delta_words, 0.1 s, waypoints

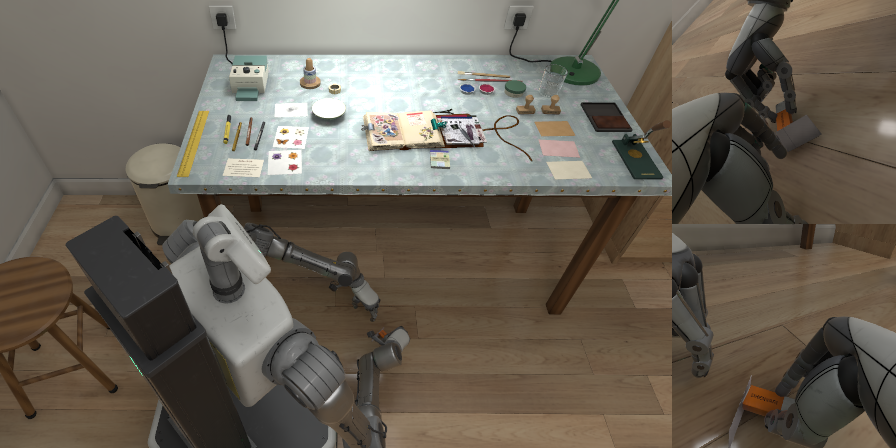R 185 1618 881, -27 87 41, 80 -3 60, 8, tips 16 32 134, 17 64 135, 7 48 67, -11 47 60. L 102 1592 966, -2 100 2, -78 -3 63, 46, tips 11 -4 134, 16 -85 136, 7 -47 80, -11 -44 71. Camera 1666, 0 75 67, 100 0 0

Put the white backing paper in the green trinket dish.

R right 1 tipaway 0 close 8t498529489i506471486m500499501r500499500 L right 11 up 1 near 12 tipnear 1 cw 1 tipright 1 close 18t503488500i500514500m500500500r500500500
